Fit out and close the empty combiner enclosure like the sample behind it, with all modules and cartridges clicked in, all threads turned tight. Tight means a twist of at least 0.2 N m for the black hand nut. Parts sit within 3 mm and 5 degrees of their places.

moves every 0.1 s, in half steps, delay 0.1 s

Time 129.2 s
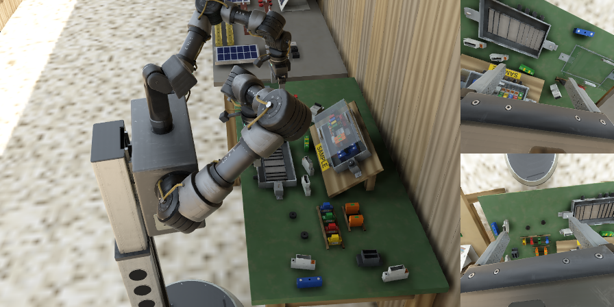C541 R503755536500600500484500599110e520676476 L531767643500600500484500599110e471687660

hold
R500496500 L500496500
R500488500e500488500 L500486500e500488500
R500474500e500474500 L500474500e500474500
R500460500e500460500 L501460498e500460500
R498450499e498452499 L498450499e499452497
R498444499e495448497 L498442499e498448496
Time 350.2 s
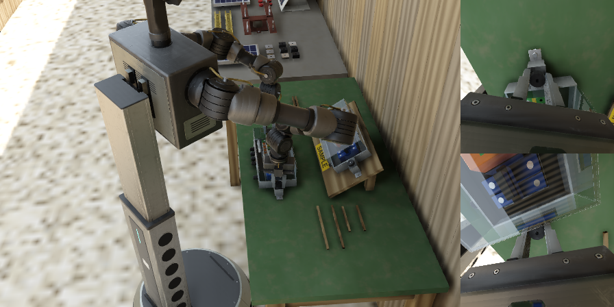C541 R526829574500600500597500476026e568734537 L524830656500600500591500458026e476734681

R502500501500620500500 L500498500500618500500
R503500499500622500500 L500498500500620500500
R503500499501620498500 L500498500500618500500e519462493
R503500499501620498500 L501498498501618498500
R503500499502622501500e499502490 L501498498501618498500
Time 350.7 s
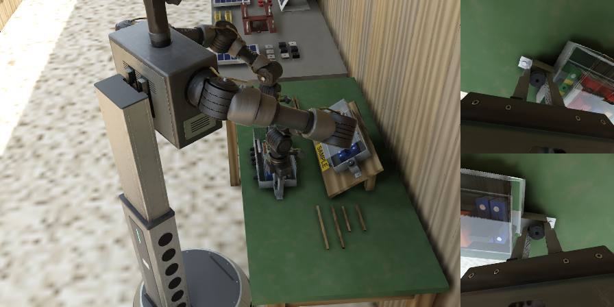C541 R526830574500600500530500405026e568736536 L524830656500600500513500401026e479726680

R504500498500622500500 L501498498500618500500e514476490
R504500498501622498500 L501498498500618500500e506484494
R504500498501622498500 L501498498500620500500e505492496
R504500498500620500500 L501498498500618500500e500498500
R502500497500618500500 L501498498500616500500e495502504
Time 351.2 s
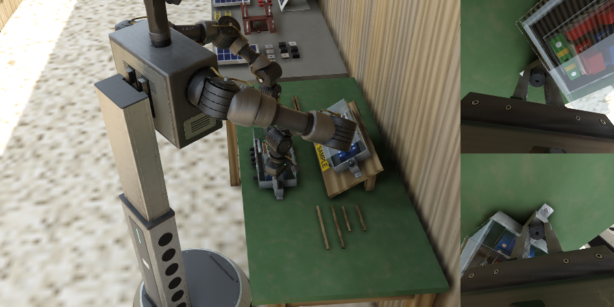C541 R526830575500600500433500426026e567738535 L524830656500600500422500437026e482721678

R502500497501602498500 L501498498500600500500
R503500495500580500500 L501498498500580500500
R502500497500546500500 L499498497500546500500
L499498497500518500500
hold
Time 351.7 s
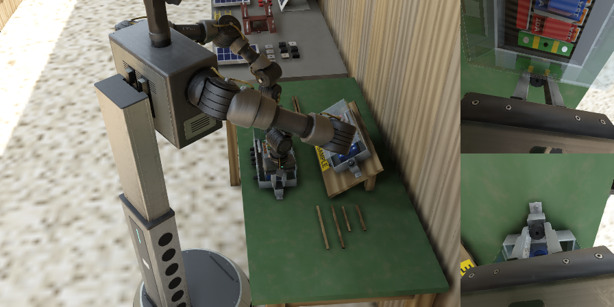C541 R526830575500600500401500484026e566739533 L524830656500600500400500498026e483719677

hold
R501498494501500498510 L499498497500500500510
R501498494500500500506 L499498497500500500506
R500500496
L500500500
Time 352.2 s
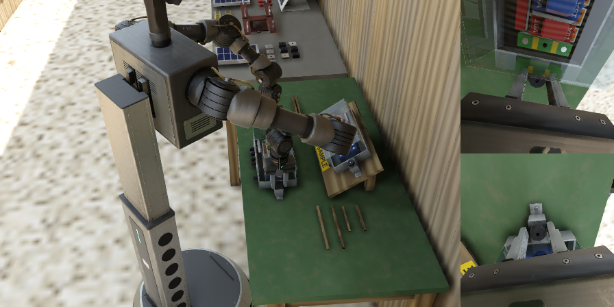C541 R527829574500600500401500484033e566739532 L524830656500600500400500499036e483719677

R499500502
hold
R499494502500478500500 L500494500500476500500
R498484499501442498500e512470522 L500482500500432500500
R499476497501412498500e514462523 L499476502500396500500
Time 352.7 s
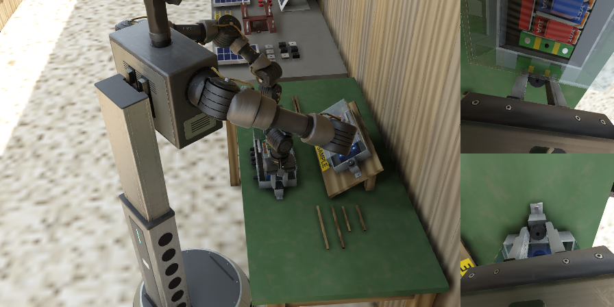C541 R527829574500600500403500475032e566739532 L524829656500600500401500489032e483719677

R501476498498400499500e515466518 L500476504500382500500
R499484494498394499500e506482506 L499484506500380500500
R500492493500388500500 L499494509500380500500
R501498491500382500500 L500498507500380500500
R500500496500380500500 L500500504500382500500
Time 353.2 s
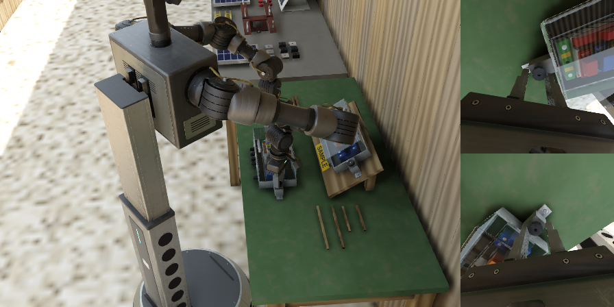C541 R527825573500600500458500409032e569733535 L524825657500600500456500410032e479723682

R498500499500378500500 L500500500500380500500
R499500502500378500500e502492508 L499502502500380500500
R501500503498378499500 L498500499500382500500
R500500507500378500500 L499500494500380500500
R499504506500384500500 L501504491500390500500e497516493
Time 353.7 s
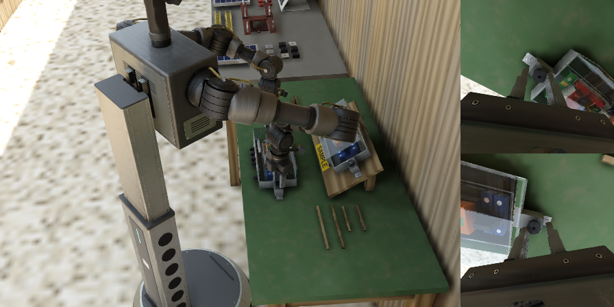C541 R527825573500600500557500418032e570731536 L524825657500600500553500415032e475731684

R499510506500396500500 L501510491502404501500e500512488
R501516503501404498500 L501514494502418501500e498518487
R501522503500408500500 L499522497500422500500e495526490
R500518500500418500500 L497520501500430500500
R499510502500436500500 L499510502500442500500
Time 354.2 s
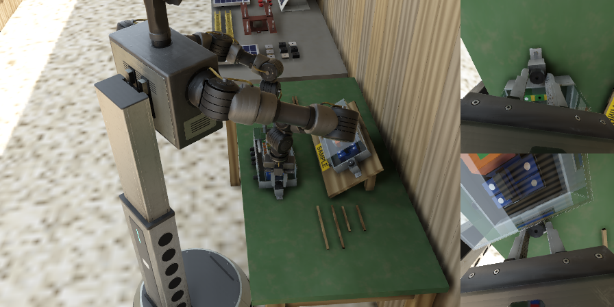C541 R527829574500600500600500491032e569732538 L524829656500600500598500478032e474737681

R498502499500458500468 L500502500500460500468
R498500499500480500500 L500500500
R500498500500494500500
L500500500500500500500
hold
hold
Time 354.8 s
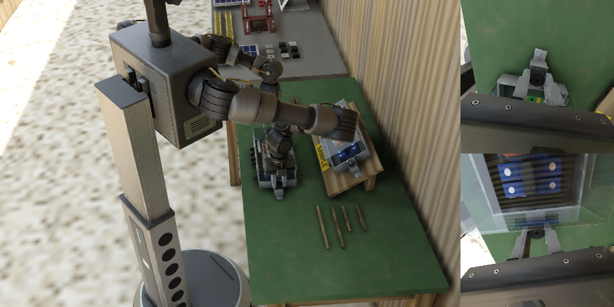C541 R527829574500600500599500516026e569733538 L524829656500600500600500501026e473739680

R500500500500524500500 L500500500500524500500e506486501
R500500500500568500500 L500500500500566500500
R500500500500606500500 L500500500500602500500
R502500501500620500500 L500500500500616500500
R502500501500620500500 L500500500500618500500
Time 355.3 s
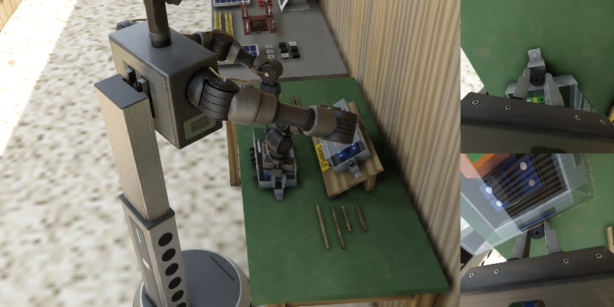C541 R526829574500600500595500468026e569734538 L524829656500600500589500455026e475735681

R502500501500620500500 L500500500500618500500
R503500499500620500500 L501500498500616500500
R503500499501622498500 L501500498500618500500
R503500499501622498500e500504493 L501500498500618500500
R504500498500620500500 L501500498500618500500
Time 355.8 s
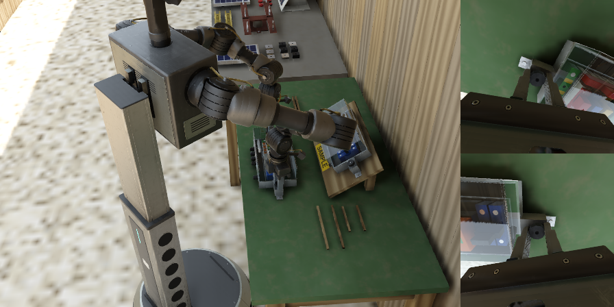C541 R526829574500600500521500402026e567737535 L524829656500600500510500400026e478729681

R504500498500620500500 L501500498500618500500
R504500498500622500500 L501500498500618500500
R504500498500622500500 L501500498500616500500
R504500498500620500500e498504492 L500500500500616500500e510480495
R503500495500620500500 L500500500500616500500e504494498
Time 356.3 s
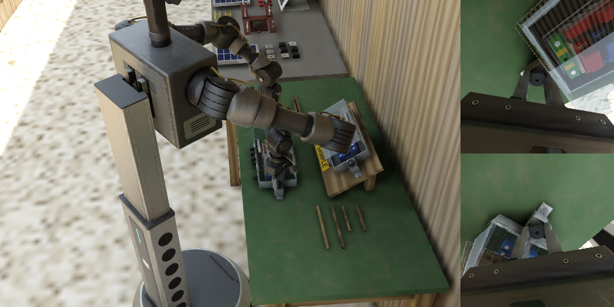C541 R526829575500600500427500432025e566739534 L524829656500600500421500438026e482721678

R503500495500622500500e503490502 L501500498500618500500e499502502
R503500495500612500500e504488505 L501500498500608500500
R501500494500592500500 L501500498500590500500
R500500496500564500500 L499500497500564500500
R500500496500530500500 L499500497500532500500
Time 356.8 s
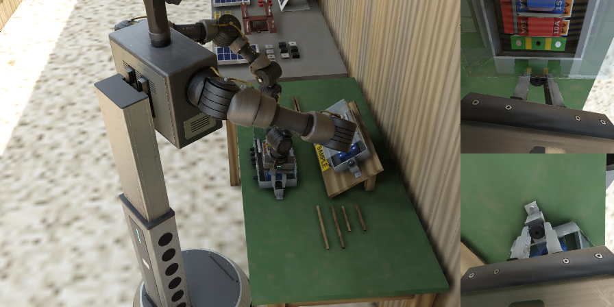C541 R527829575500600500401500516025e567738534 L524829656500600500402500522026e483719677

hold
hold
R500500496500500500510 L499500497500498500510
R500500496500500500506 L499500497500498500506
hold
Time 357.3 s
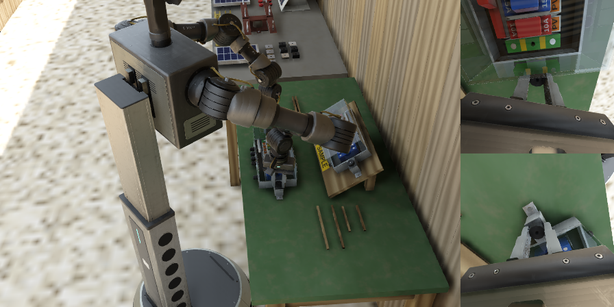C541 R527829575500600500403500524032e567738534 L524829656500600500405500530030e483717677

R499500497500498500500
R498498499500492500500 L501498503500492500500
R499488502500454500500 L501490503500454500500
R499480502500412500500e509478512 L501482503500412500500
R500478500500386500500 L499478502500386500500
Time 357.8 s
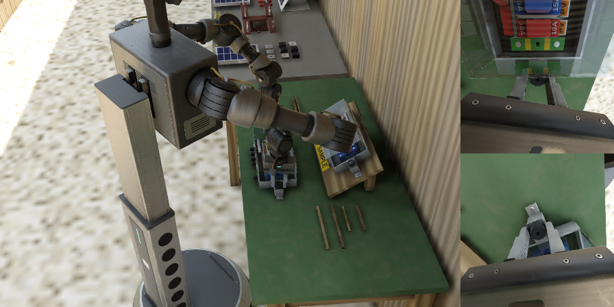C541 R527828574500600500400500506031e567738533 L524828656500600500401500511032e483718677

R500482496498382499500 L498482503500380500500
R500488493498384499500 L499488506500382500500
R498494492500384500500 L499496509500382500500
R500500493500382500500e504492498 L500500507500380500500
R500500496500382500500 L501500503500380500500
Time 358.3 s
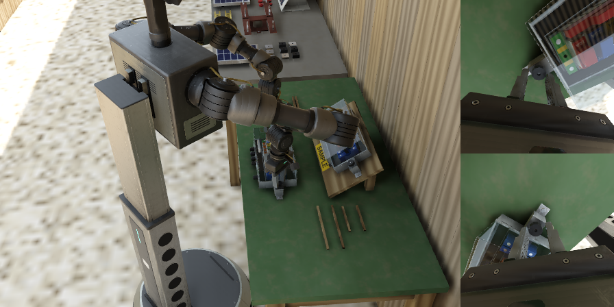C541 R527825573500600500441500419031e569734535 L524825657500600500438500422032e479723682

R500500500500380500500 L500500500500380500500
R499500502500382500500 L499500502500380500500
R500500500500380500500e503490507 L497502501500380500500
R500500500500382500500 L501500498500380500500
R500500504500382500500 L500500496500380500500e499514494
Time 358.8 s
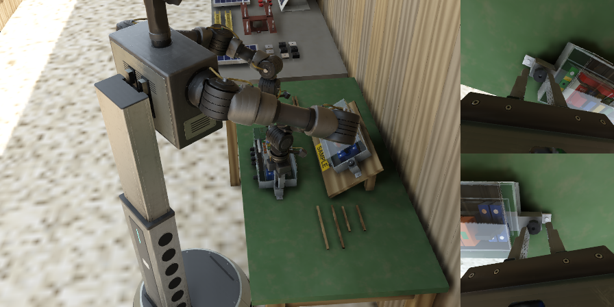C541 R527825572500600500538500408031e569732535 L524825657500600500535500406032e475731684

R499502506500384500500 L500500493500382500500e504506493
R500506507500382500500 L501506491500386500500e502504492
R500512504500384500500 L500514493500388500500
R500518504501386498500 L500520496500390500500
R499522502501390498500 L498522499500396500500e497522489
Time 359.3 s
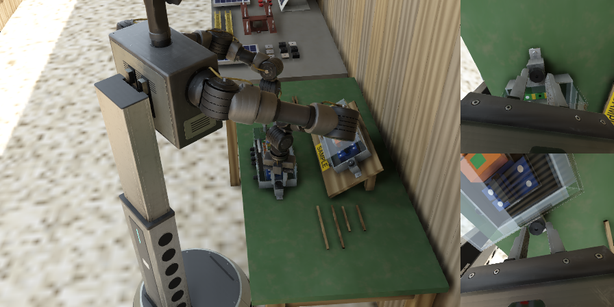C541 R527827574500600500598500482031e569731538 L524827656500600500598500478032e474734682

R500516500500412500500 L500514500500418500500e499510494
R500506500500438500468 L500506500500440500468e499506497
R500500500500468500500 L498502499500468500500
hold
hold
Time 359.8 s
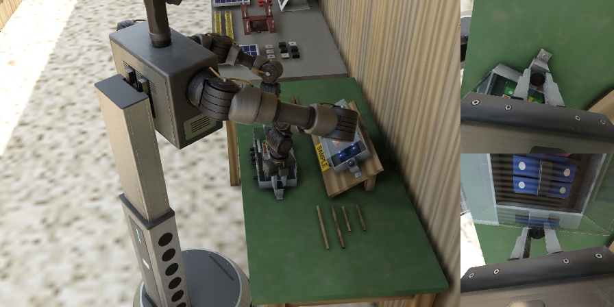C541 R527829574500600500593500538025e569732538 L524829656500600500595500532025e474738681

R500498500500508500500 L500500500500508500500
R500500500500546500500 L500500500500546500500
R500500500500588500500 L500500500500588500500
R500500500500614500500e499506494 L500500500500614500500
R502500501500618500500 L500500500500616500500
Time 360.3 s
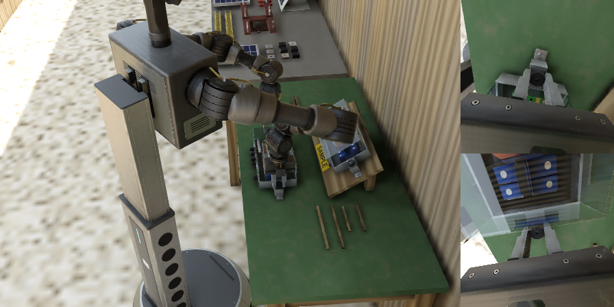C541 R527829574500600500600500500024e569733538 L524829656500600500600500494025e474736681

R502500501500620500500 L500500500500618500500
R502500501502622501500 L500500500500618500500
R502500501502620501500e498504492 L500500500500618500500
R503500499500620500500 L500500500500618500500
R503500499500620500500 L500500500500618500500
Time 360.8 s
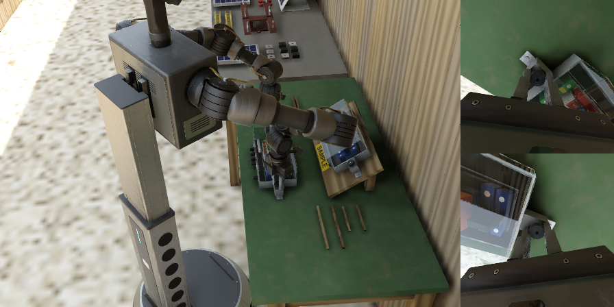C541 R526829574500600500552500415024e568735536 L524829656500600500548500412025e477730681

R503500499500620500500 L501500498500618500500e518462490
R504500498500620500500 L501500498500618500500
R504500498500620500500 L501500498500620500500
R504500498500620500500e498504492 L501500498501618498500e509482494
R504500498500620500500 L501500498500618500500e501494498
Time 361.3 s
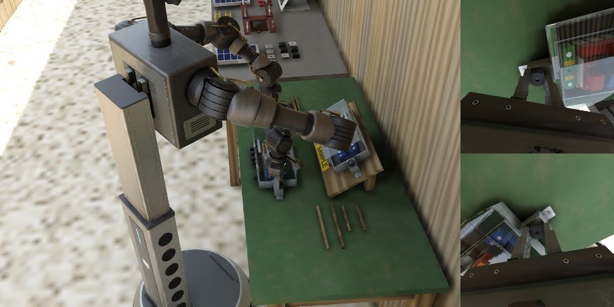C541 R526829575500600500455500411024e567738535 L524829656500600500451500413025e482721678

R502500497500620500500 L501500498500618500500e501498498
R502500497500616500500 L501500498500616500500e496502502
R502500497500602500500 L501500498500602500500e496502502
R502500497500580500500 L499500497500578500500
R500500496500546500500 L499500497500546500500
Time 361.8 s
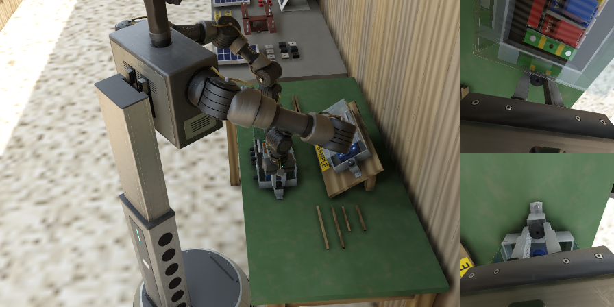C541 R527829575500600500401500485024e566739534 L524830656500600500401500489025e482721678

hold
R500500496500504500500
hold
hold
R500500496500498500510 L499500497500500500510
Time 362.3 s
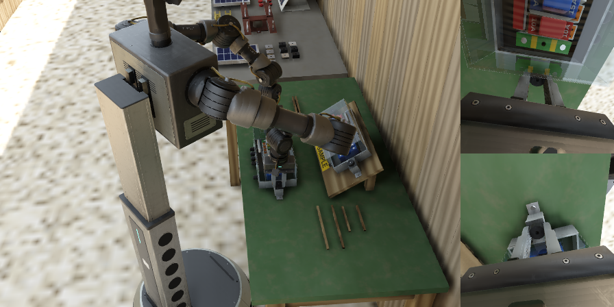C541 R527829575500600500400500500024e566740533 L524830656500600500400500503025e482720678

R500500496501498498507 L499500497500500500507
hold
hold
R500494500500474500500e508482510 L501494503500474500500
R500484500500432500500e513466520 L501484503500430500500
